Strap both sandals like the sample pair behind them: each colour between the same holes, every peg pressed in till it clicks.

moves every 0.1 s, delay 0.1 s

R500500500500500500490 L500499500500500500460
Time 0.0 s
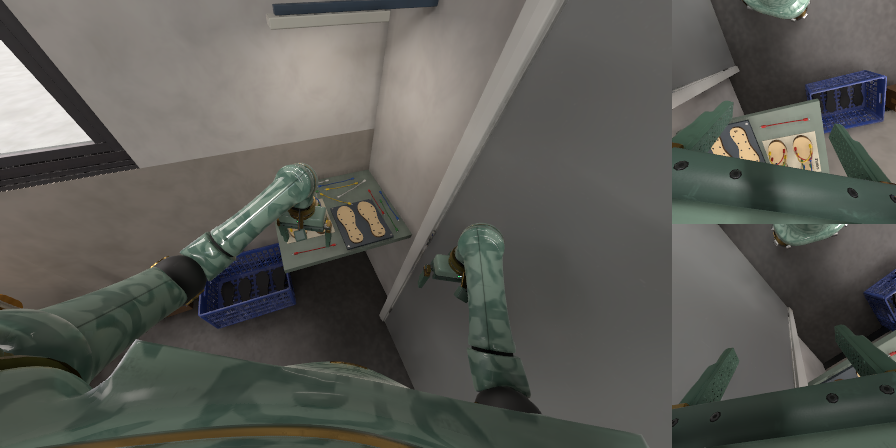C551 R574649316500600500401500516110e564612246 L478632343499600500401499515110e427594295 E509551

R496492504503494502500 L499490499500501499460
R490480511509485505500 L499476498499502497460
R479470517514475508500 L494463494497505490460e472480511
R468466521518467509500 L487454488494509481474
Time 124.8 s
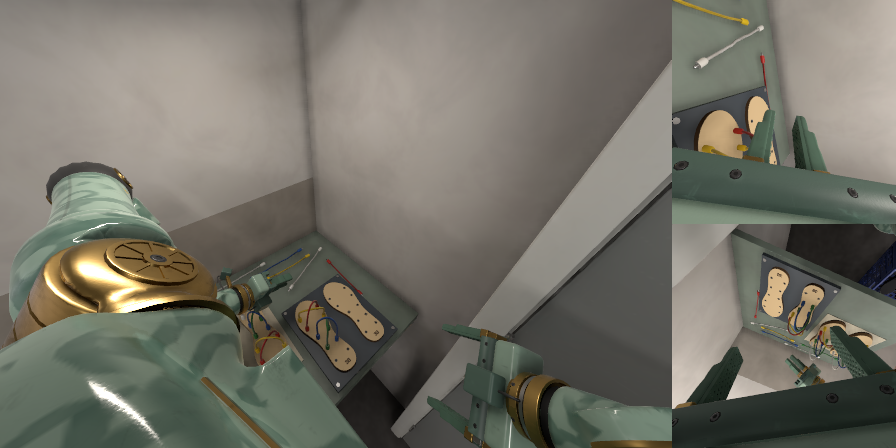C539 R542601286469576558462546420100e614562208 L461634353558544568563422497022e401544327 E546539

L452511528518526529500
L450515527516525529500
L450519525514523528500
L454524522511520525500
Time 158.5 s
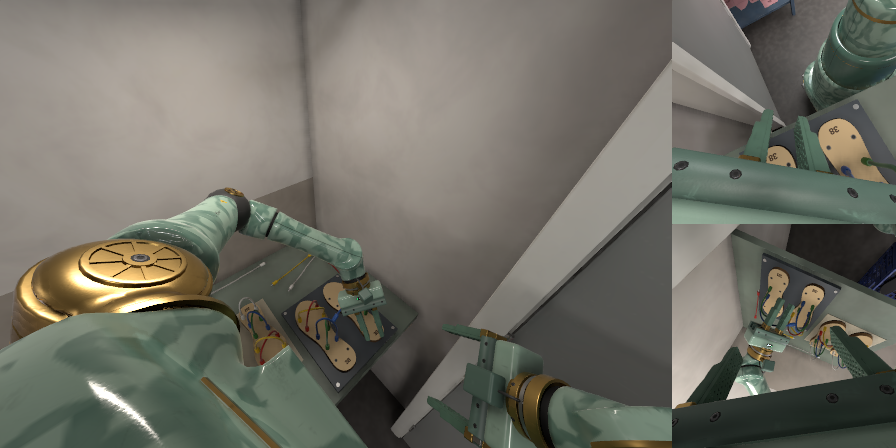C539 R542601286469576558462546420100e614562208 L523645316532578446406531488026e443568345 E546539

hold
hold
L499499500
L498497501500501500500
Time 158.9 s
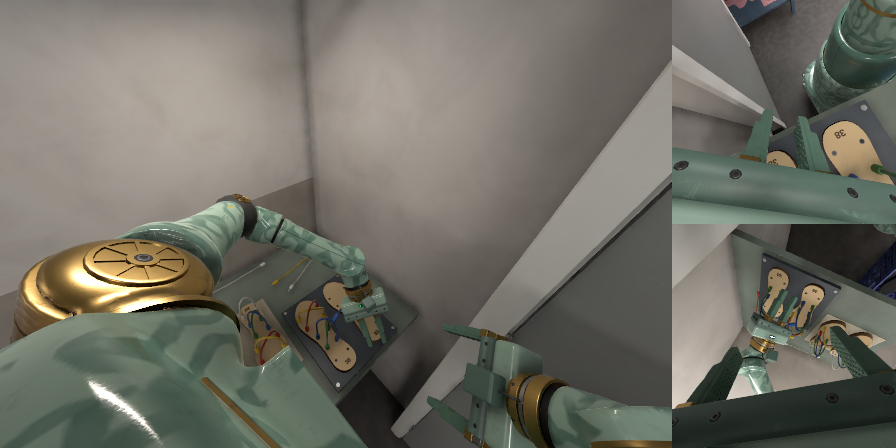C539 R542601286469576558462546420100e614562208 L525650315532578447406531488026e445570345 E546539

L494487506501507499500
L488476511503515497500
L483468512505527495500e498479507
L480465512506537494500e503480507
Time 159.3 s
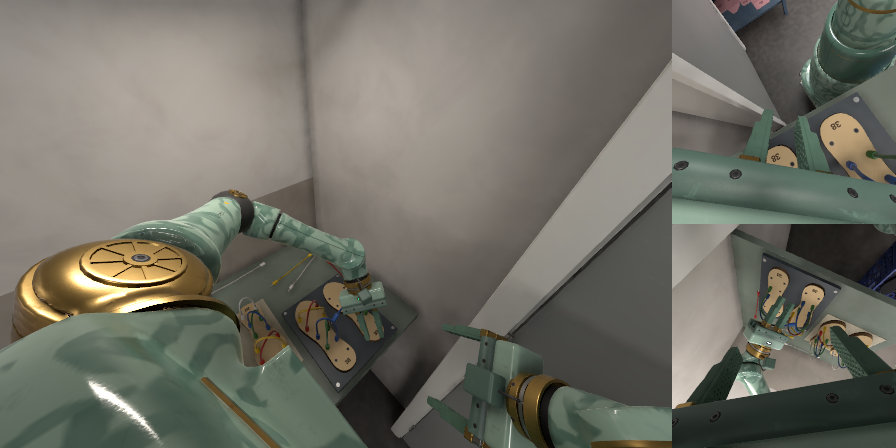C539 R542601286469576558462546420100e614562208 L522645318528579445406533499026e444567346 E546539

L480466511506542492500e506484506
L481469510505544492500
L482473509505544491500
L483476509504544491500
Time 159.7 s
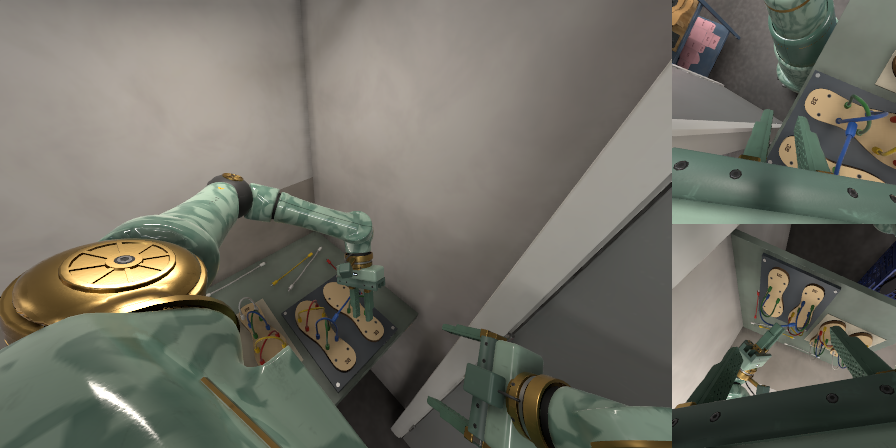C539 R542601286469576558462546420100e614562208 L514630322504582443426541553026e445560348 E546539

L484479509502544491500
L486482509502544491500
L488486509501544491500
L488489509501544491500
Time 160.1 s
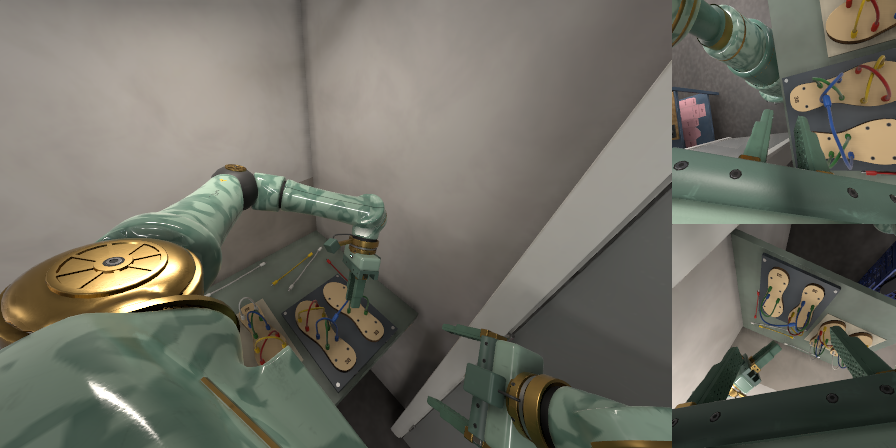C539 R542601286469576558462546420100e614562208 L508622326484585449471545584026e448556350 E546539

L489491508500544491500
L491494507500544491500
L492499506500543491500
L493503505500543492500
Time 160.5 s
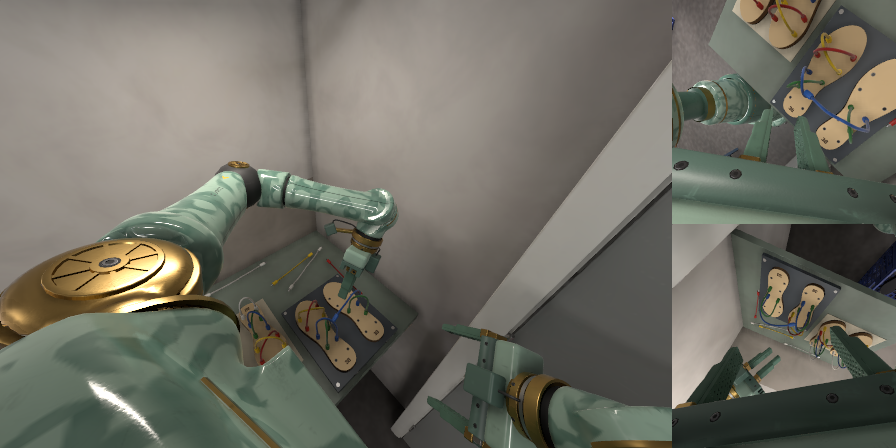C539 R542601286469576558462546420100e614562208 L503617330467589469542543580026e451555350 E546539

L494506504501543492500
L496509503501543493500
L497513501501543494500
L498517500501543494500
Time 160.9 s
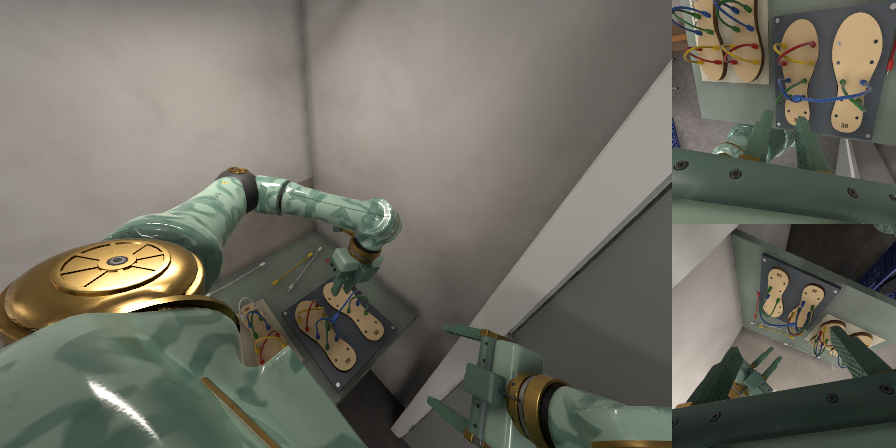C539 R542601286469576558462546420100e614562208 L500620332465593492586535537026e449558349 E546539

L499521498502542495500
L499523497504540496500
L500522497504533497500
L500519498503526498500
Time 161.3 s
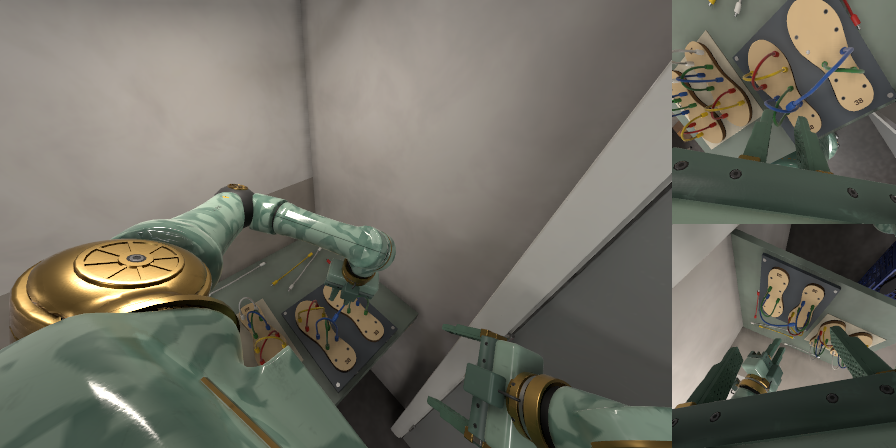C539 R542601286469576558462546420100e614562208 L500629331474596514594528479026e447567346 E546539

L500517499503520499500
L500515499503516500500
L500509499502510500500
hold
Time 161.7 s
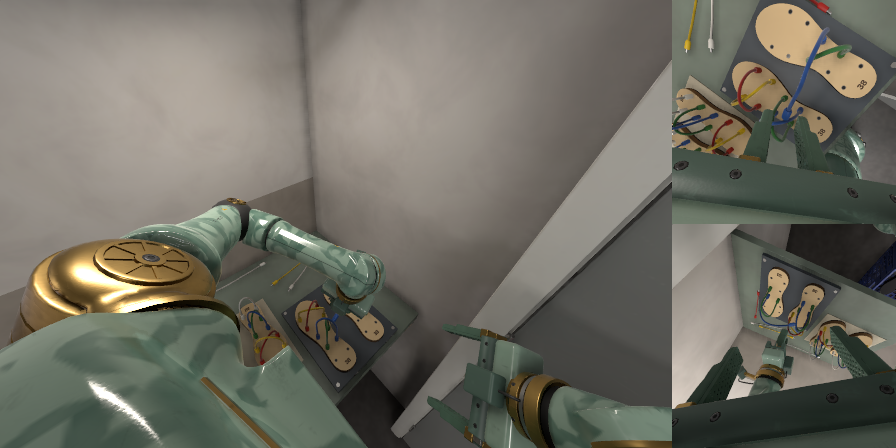C539 R542601286469576558462546420100e614562208 L500636331482595526582529451026e444573343 E546539

hold
L497499501496492494500
L495500502493485487500
L492501503491479482500
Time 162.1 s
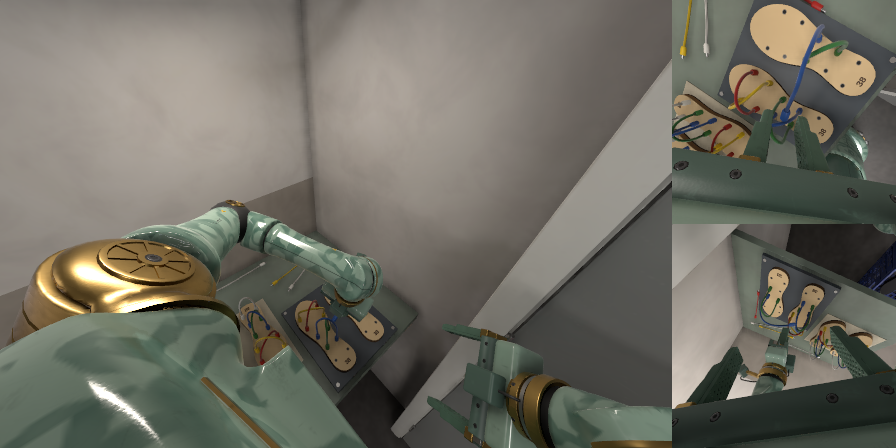C539 R542601286469576558462546420100e614562208 L500637331484595526582528449026e441572343 E546539

L491501503489477480500
L492501502489477480500
L493501501490478481500
L493502500492482484500
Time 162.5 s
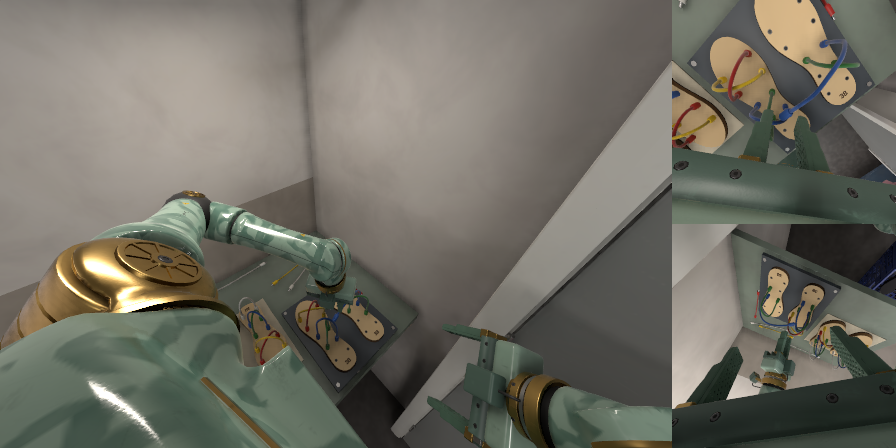C539 R542601286469576558462546420100e614562208 L496638332507599509598495480026e424565340 E546539

L495501500494486488500
L498501500496492493500
L500500500
hold
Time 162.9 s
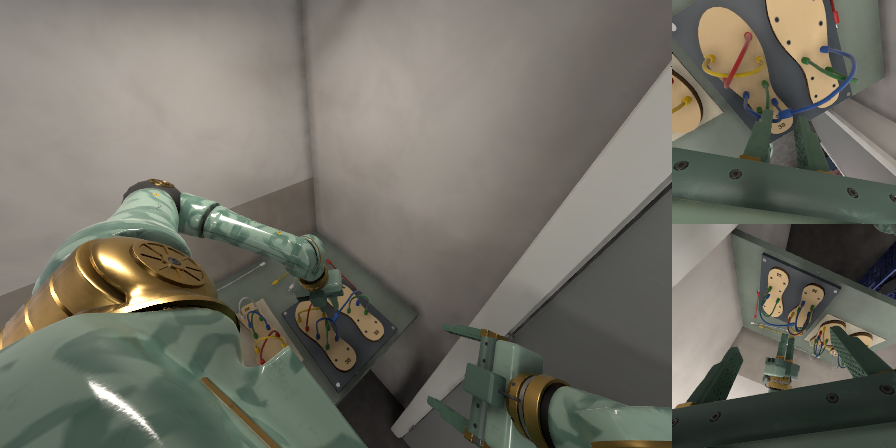C539 R542601286469576558462546420100e614562208 L494638332523597503597477501026e415557337 E546539

hold
L494497499497493504500
L489495499494485508500
L484496500492476513500
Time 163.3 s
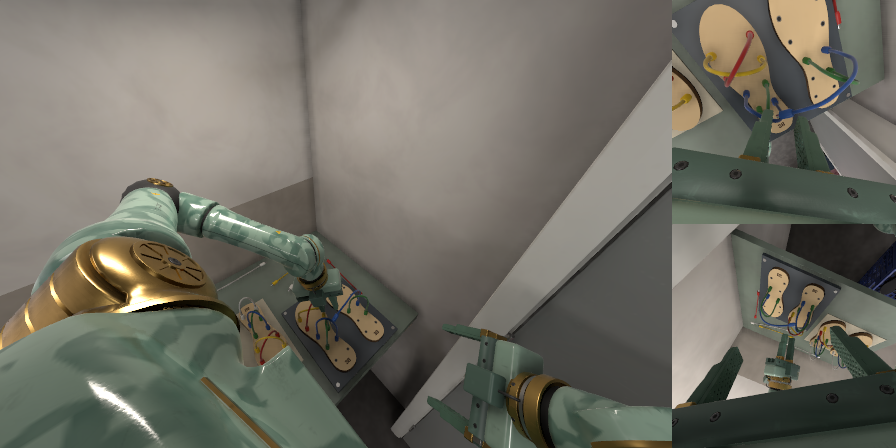C539 R542601286469576558462546420100e614562208 L494638332523597502597477504026e415557337 E546539

L482498499489470516500
L483499498488467518500
L485499498488466519500
L489499498488466520500
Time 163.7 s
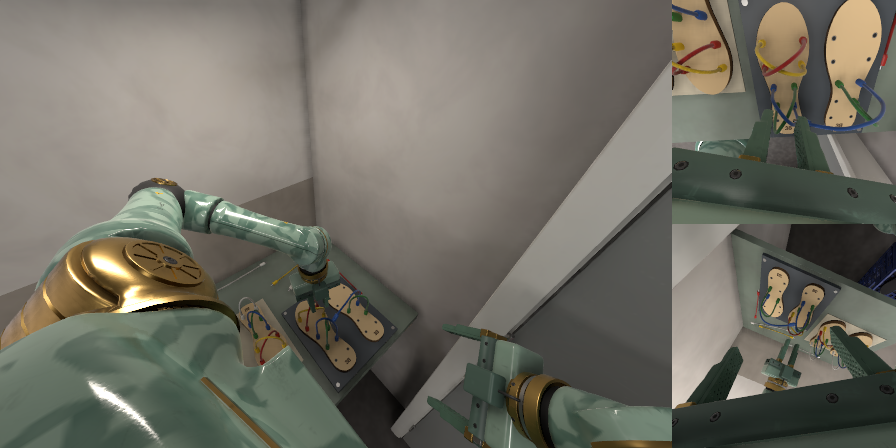C539 R542601286469576558462546420100e614562208 L487637332505600494591498542026e418558338 E546539

L494498498488467520500
L500499499489467520500
L506500501490466520500
L512500503491466521500
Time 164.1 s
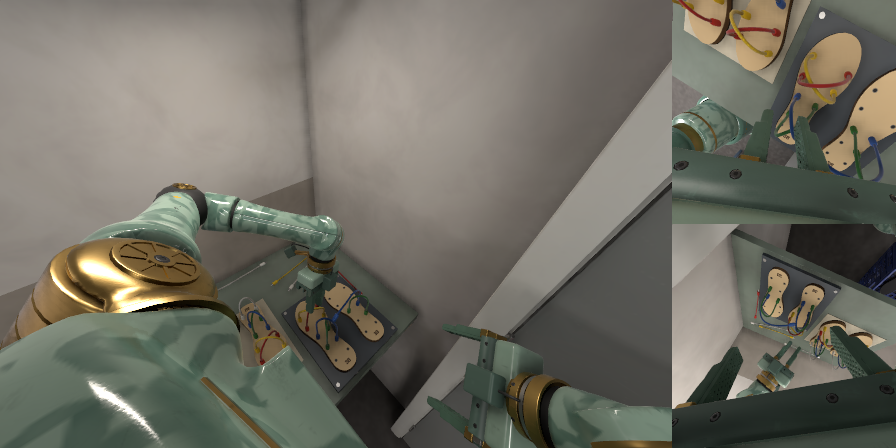C539 R542601286469576558462546420100e614562208 L484636331482594471549534580026e425563341 E546539

L517501504491467521500
L522503505492469520500
L523505505494472519500
L519505504496479515500
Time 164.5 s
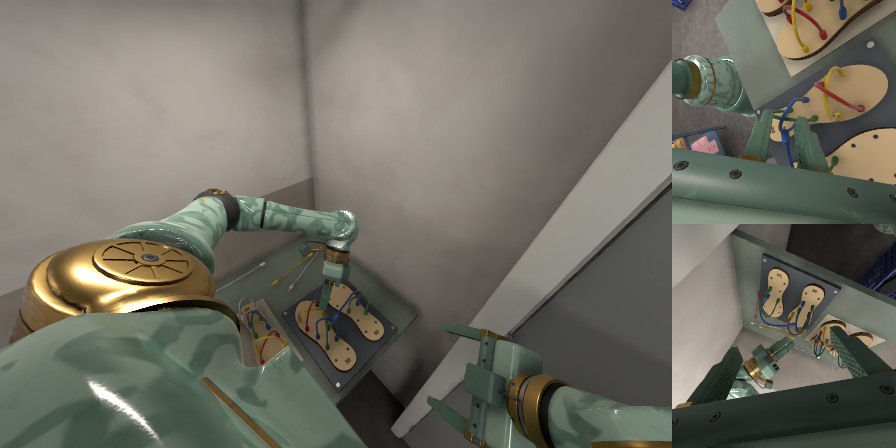C539 R542601286470576558462546420100e614562208 L491637333475582448493552585026e439567344 E546539

L514505502497486510500
L507504500498492505500
hold
hold
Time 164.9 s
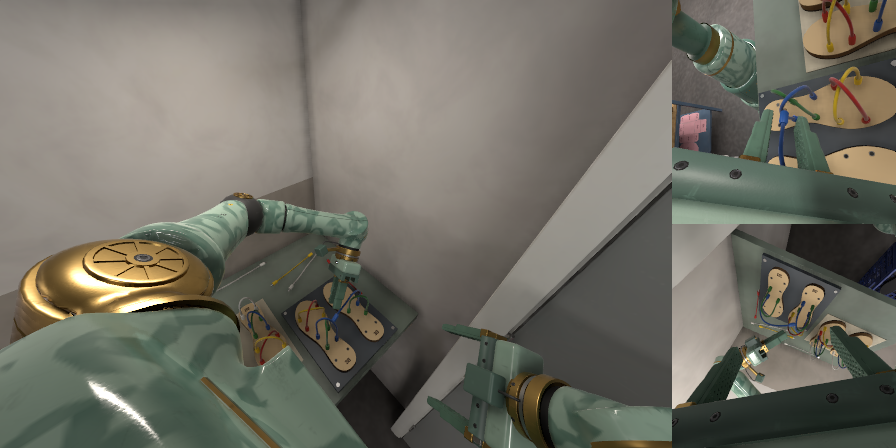C539 R542601286469576558462546420100e614562208 L497639335475574438465553577026e449570345 E546539

hold
L500507496502500497500
L500515492504499495500
L500517490503499496500
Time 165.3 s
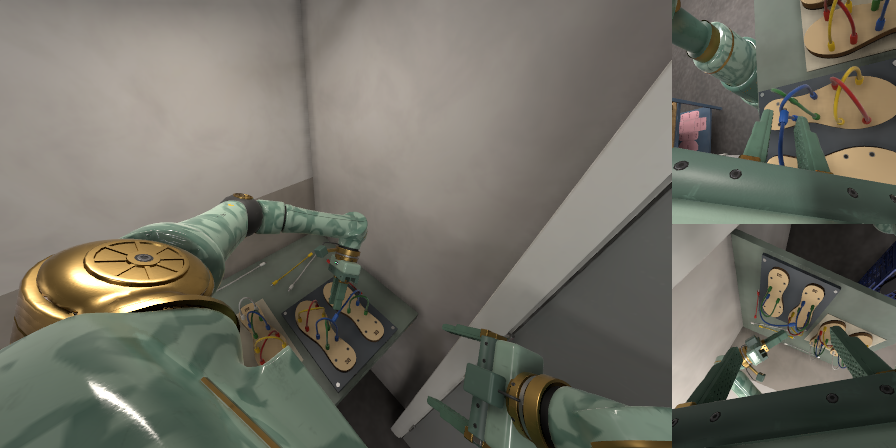C539 R542601286469576558462546420100e614562208 L497640334476575438465553577026e448571345 E546539

L501514492
L502511494501500499500
L502508495
hold
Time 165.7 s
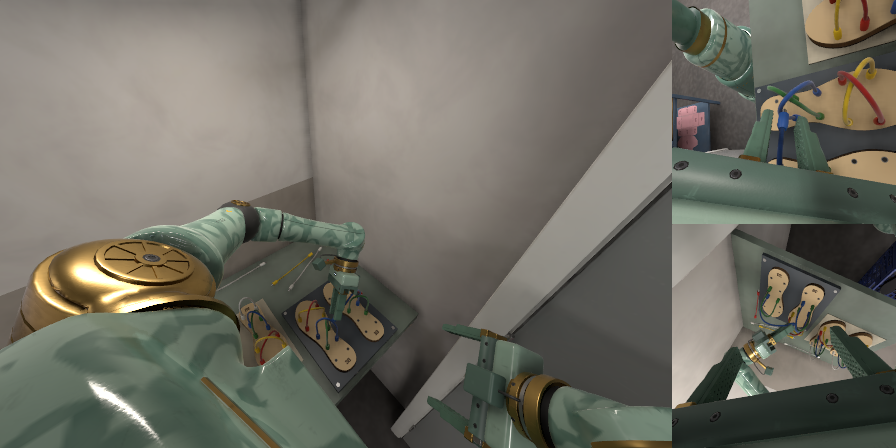C539 R542601286469576558462546420100e614562208 L497647331480578441467552579026e446574343 E546539

L500501499500500500474
L499500500
hold
hold
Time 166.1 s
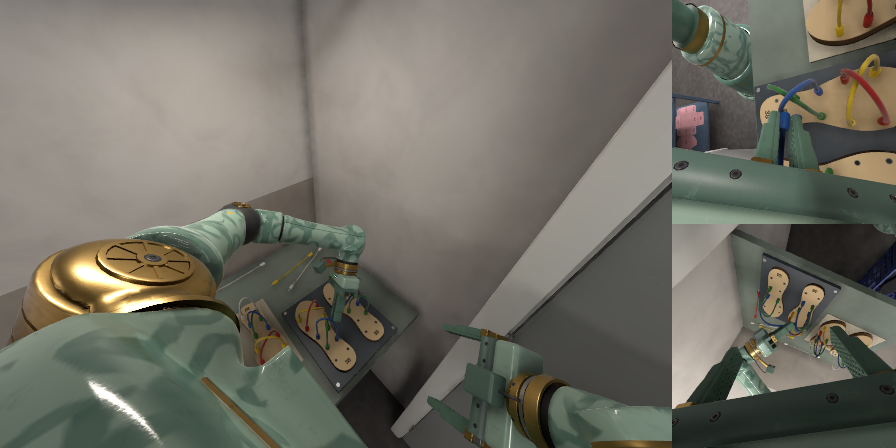C539 R542601286469576558462546420100e614562208 L498648330480578441467552579012e447574343 E546539

L500499500
L503495503
L507493507501499500500
L508495506507496499500
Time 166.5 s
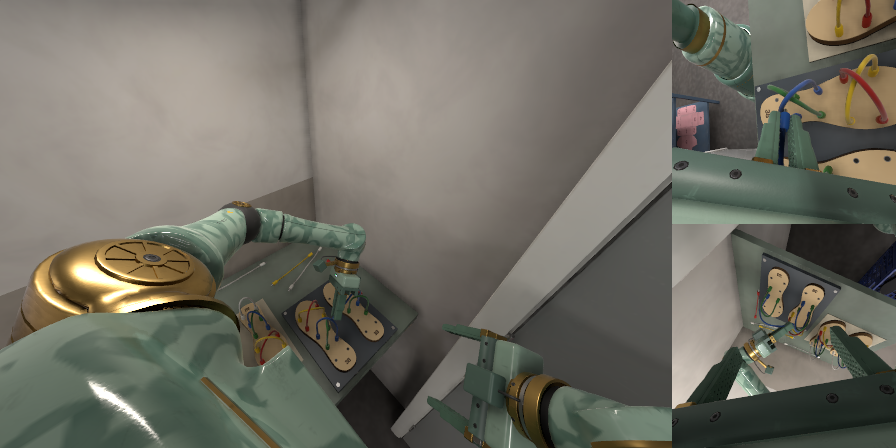C539 R542601286469576558462546420100e614562208 L498647331480578441467552579011e447574343 E546539

L508499502513493498500
L508503500519489496500
L510505500522486495500
L511506501522484495500
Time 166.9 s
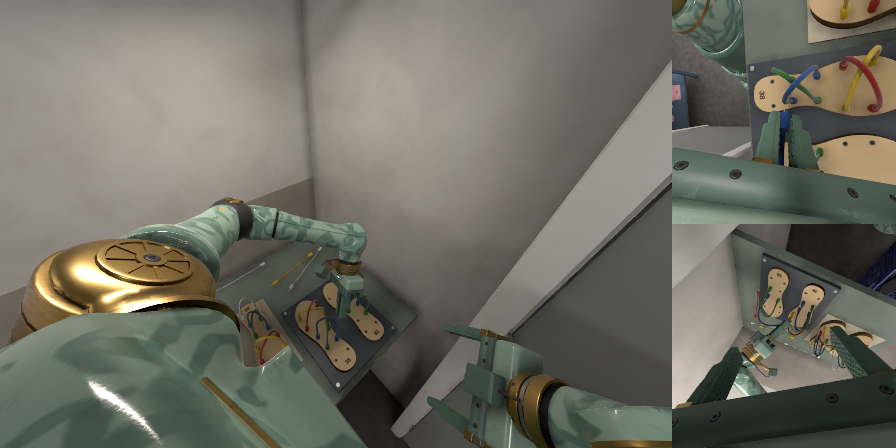C539 R542601286469576558462546420100e614562208 L502647332490590458458535584011e443572344 E546539

L510507502521483495500
L509507503520482495500
L509506503518482495500
L509506503516481495500
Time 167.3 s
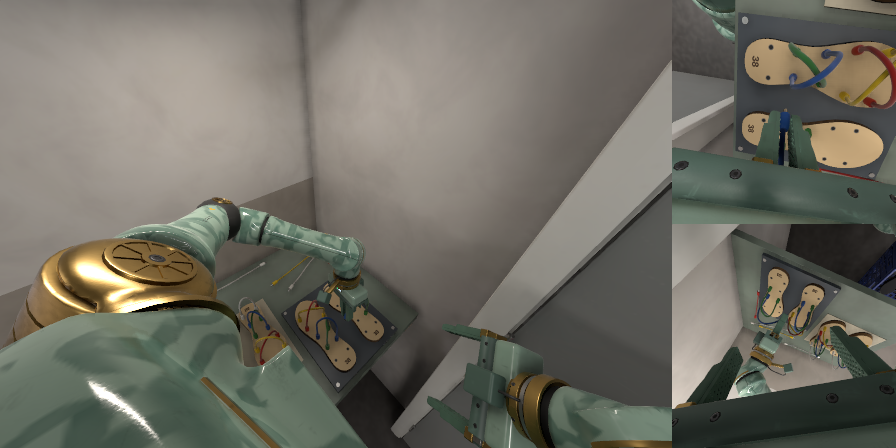C539 R542601286469576558462546420100e614562208 L506650333503599486439513578011e438571343 E546539

L509505504515481495500
L508505504513480496500
L507505504512480497500
L506505505511479498500
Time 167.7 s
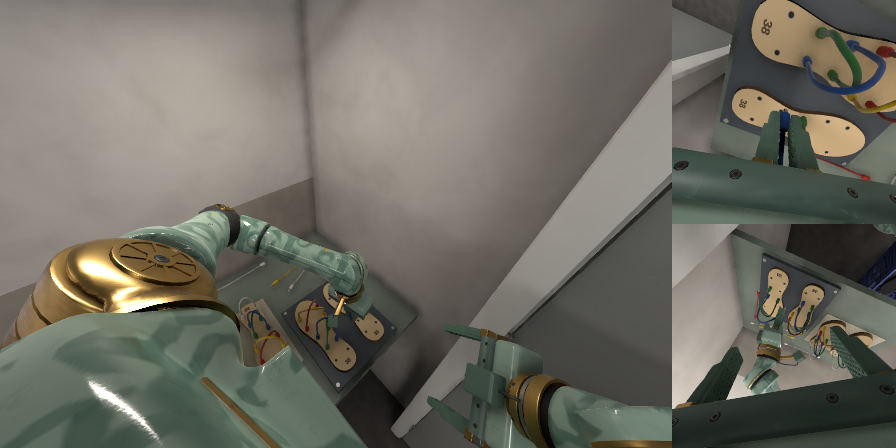C539 R542601286469576558462546420100e614562208 L510653335510599509419503559011e437574341 E546539

L507504505510478498500
L506504506509477498500
L506505507509475498500
L506505507508474499500
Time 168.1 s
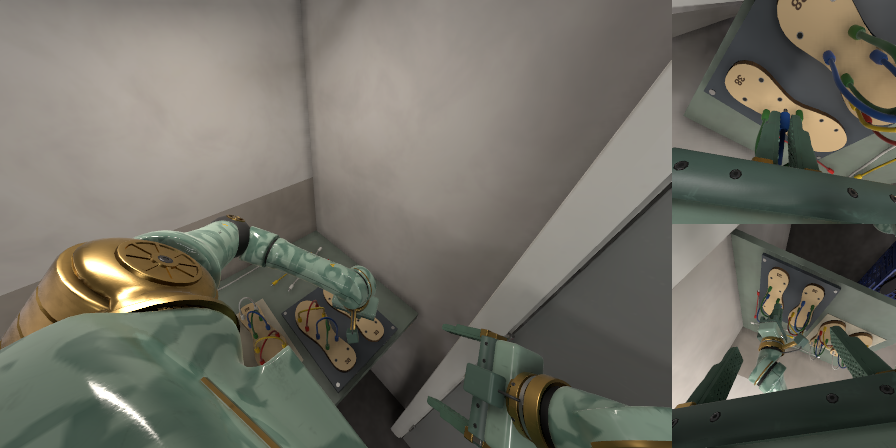C539 R542601286469576558462546420100e614562208 L513655337507596526405499530011e442580339 E546539

L506506507507473499500
L505508508507472499500
L504510508507473499500
L502514505505480500500
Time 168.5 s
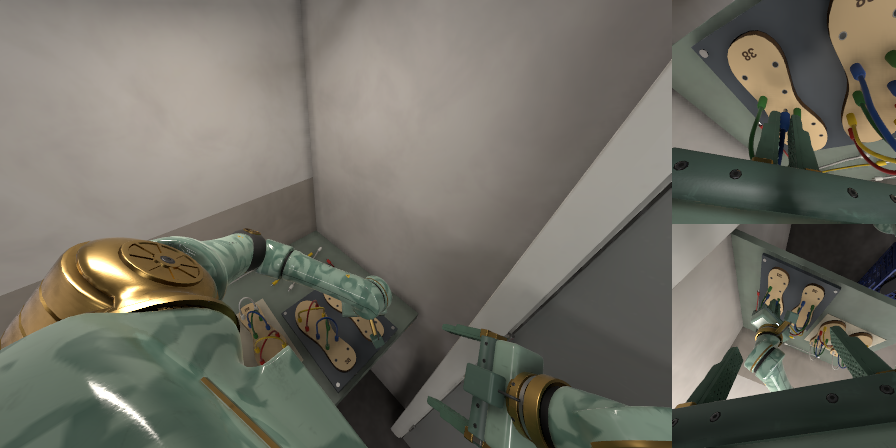C539 R542601286469576558462546420100e614562208 L515658340497593536400498495011e450587336 E546539

L501517502503489500500
L500511501
hold
L499500500
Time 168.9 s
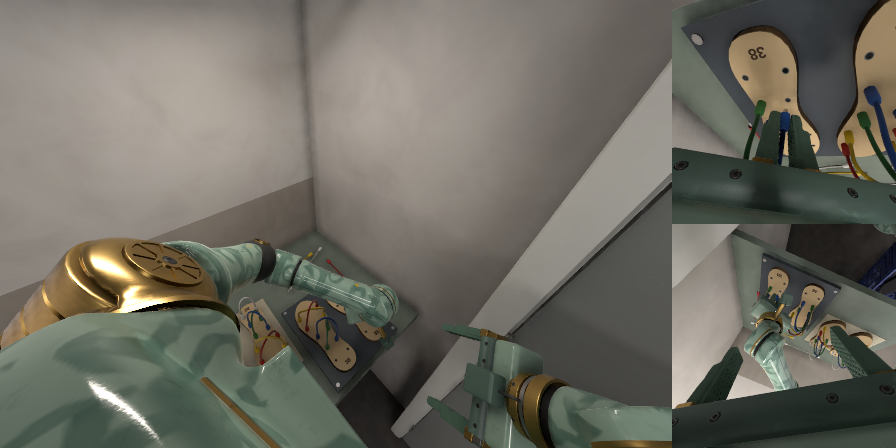C539 R542601286469576558462546420100e614562208 L516664342489591540403499475011e455591333 E546539

hold
L500501500
L500505499499500500500e502499501
L499510498e503500500
L499509499
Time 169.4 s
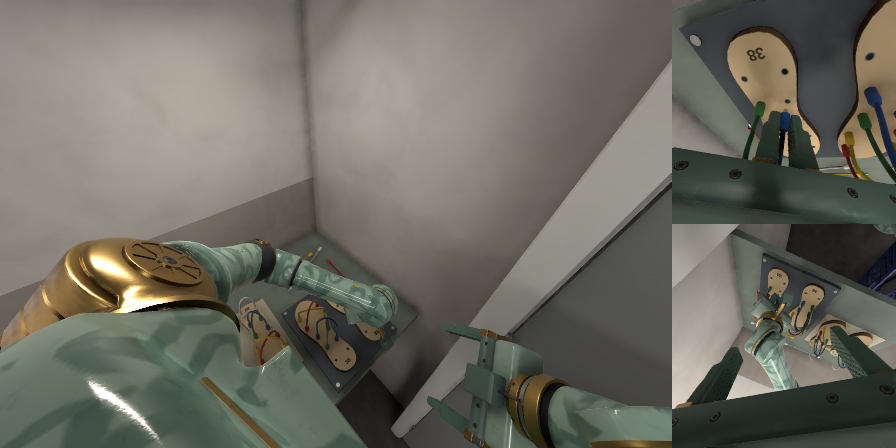C539 R542601286469576558462546420100e614562208 L516665342489591539403499475011e455591333 E546539

L500506500
L500505500
L500504499
L500503499
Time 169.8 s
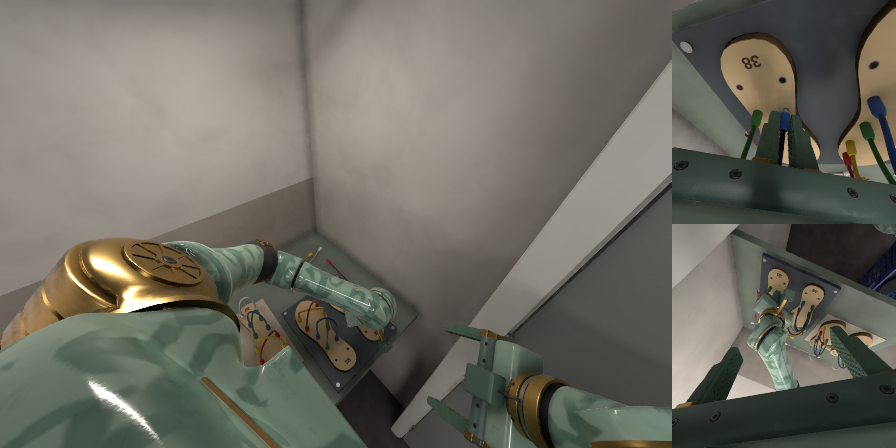C539 R542601286469576558462546420100e614562208 L516668342489591539403499475011e456592333 E546539

hold
hold
L500505500
L500508500
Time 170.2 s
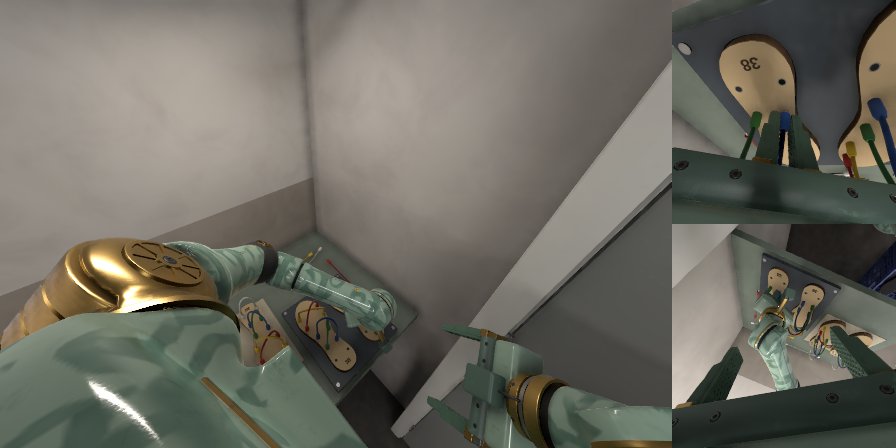C539 R542601286469576558462546420100e614562208 L516669342489591539403499475011e456592332 E546539

L500510500
L500511501
L500509501
hold
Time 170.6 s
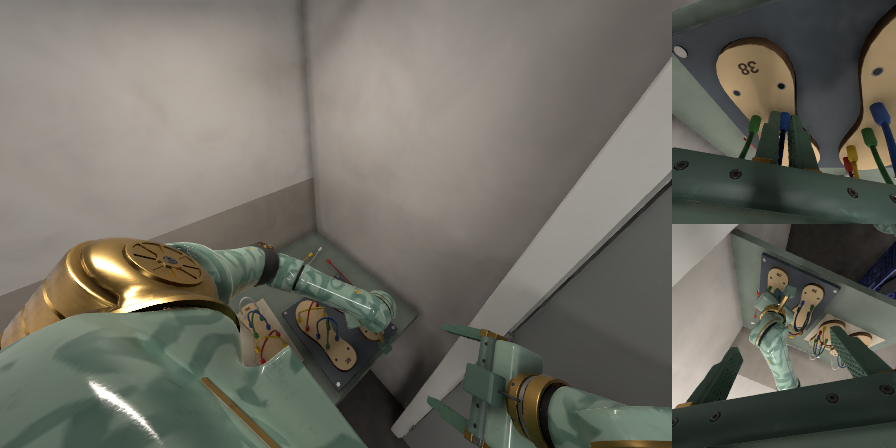C539 R542601287469576558462546420100e615562209 L516670342489591540403499475011e457593333 E546539

hold
L499506501
L499503501499500500510
L500502501499500500508
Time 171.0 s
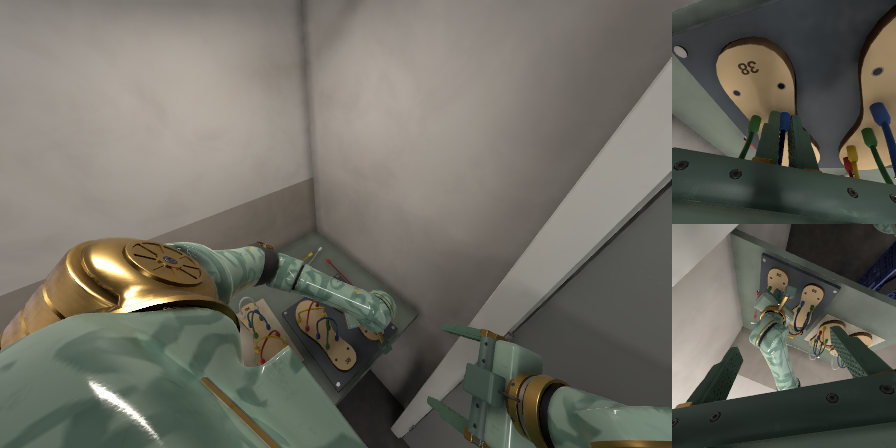C539 R542601286469576558462546420100e614562208 L516670342489591540403499475013e456593332 E546539

L500499499
L500489495
L502477491
L504465489500502500500
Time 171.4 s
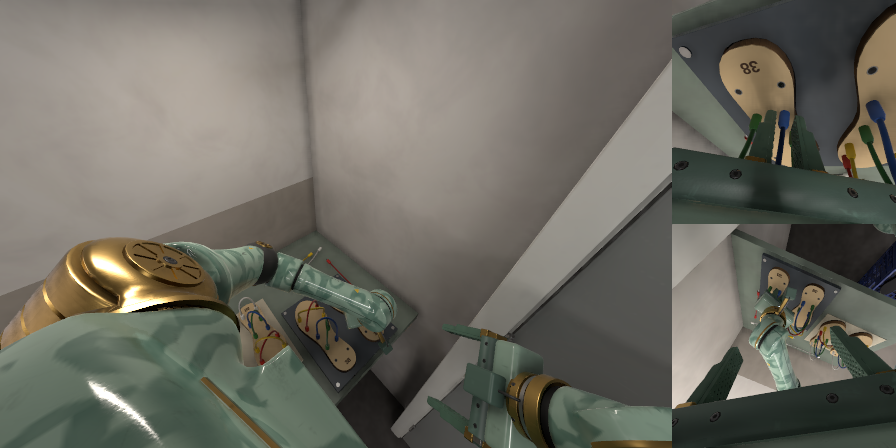C539 R542601286469576558462546420100e614562208 L516667340489592539403499475019e456592332 E546539

L506456488500505501516
L505448490501509502500e501484512
L501442494502513503500e500479516
L493441500504520506500e493475517
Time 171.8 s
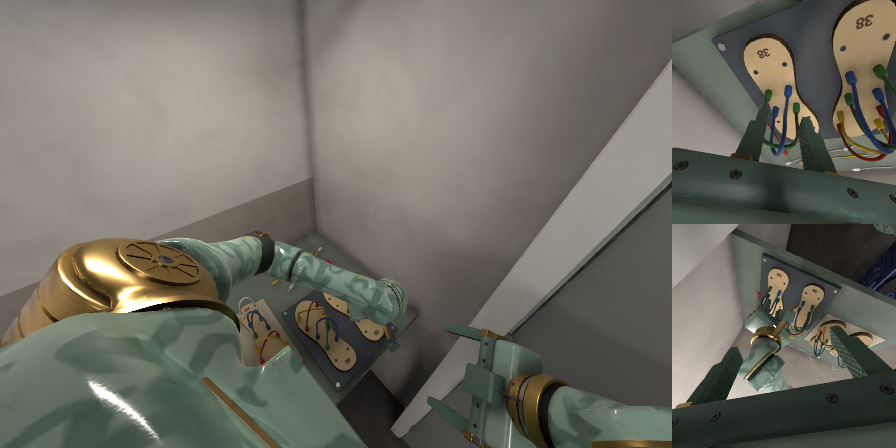C539 R542601286469576558462546420100e614562208 L518648336492591540401498485035e455588336 E546539

L483445507505526509500
L469456516506528514500
L457470523506528519500
L449484527504526522500
